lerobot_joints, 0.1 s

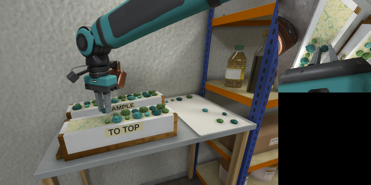R joints -43 20 85 0 75 88, 640 539 128, 0 0 -100, 71 71 0, 25. Camera 184 507 334, 92 -20 -33, -23 -97 -5
{"j1.pos": -42.9, "j2.pos": 19.9, "j3.pos": 84.7, "j4.pos": -0.1, "j5.pos": 75.1, "j6.pos": 87.9, "grip.pos": 23}

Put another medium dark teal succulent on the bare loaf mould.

{"j1.pos": -42.8, "j2.pos": 19.9, "j3.pos": 84.7, "j4.pos": 0.2, "j5.pos": 75.2, "j6.pos": 87.7, "grip.pos": 20}
